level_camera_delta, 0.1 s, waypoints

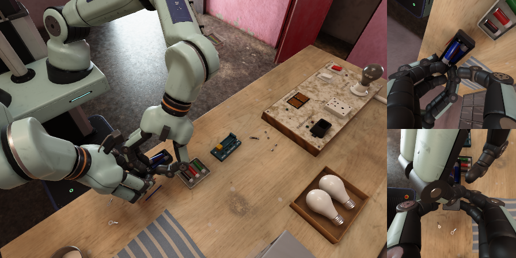R -143 516 262, 37 87 31, 65 0 -76, 31, tips 0 -27 176, 15 27 178, -15 25 177. L -107 498 269, -37 87 -32, 93 31 -21, 21, tips 0 22 159, 15 -22 160, -15 -20 160. Camera 625, 0 78 62, 100 0 0

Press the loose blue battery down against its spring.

R500499499500500500485t500531486i500473490m500475491 L507504506500500500499t500500500i500501500m500500500
